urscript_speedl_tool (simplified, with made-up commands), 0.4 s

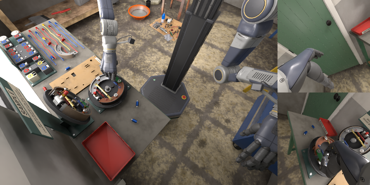R -117 574 405, 0 100 -4, -7 -3 -100, 4, tips 18 33 106, 18 60 108, 6 44 67, -10 40 59, -21 40 54. L 367 476 52, -17 96 -24, 56 29 77, 96, tips 15 12 123, 21 -106 124, 4 -106 125, -13 -107 122, -28 -104 102. Base. Camera 640, 2 88 48, 100 -2 0

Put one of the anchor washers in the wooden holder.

right: speedl(in_tool([-0.039, -0.035, -0.048, 0.00, 0.00, 0.09]), a=5)
right: rq_move(255)
right: set_thumb([0.000, 0.000, 0.000])
right: set_index([0.000, 0.000, 0.000])
right: set_middle([0.000, 0.003, -0.004])
right: set_ring([0.000, 0.000, 0.000])
right: set_little([-0.002, 0.002, -0.004])
left: speedl(in_tool([0.000, 0.000, 0.000, 0.00, 0.00, 0.00]), a=5)
left: rq_move(0)
left: set_thumb([0.000, 0.000, 0.000])
left: set_index([0.000, 0.000, 0.000])
left: set_middle([0.000, 0.000, 0.000])
left: set_ring([0.000, 0.000, 0.000])
left: set_little([0.000, 0.000, 0.000])
set_base([0.000, 0.000, 0.000])
